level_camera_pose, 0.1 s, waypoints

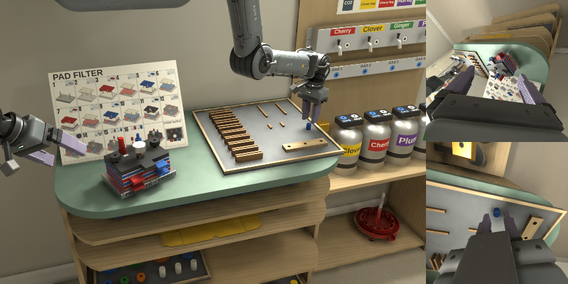R 342 678 1304, 0 100 0, 63 0 -78, 31. L -347 491 779, 49 73 47, -87 43 25, 94. Base. Camera 735, -1 51 86, 100 1 0
R586669576500600500563500422031 L413623445549573547413543525094 B500500500

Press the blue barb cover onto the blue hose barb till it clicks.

R585676576500600500563500423031 L413623445549574546413543524094
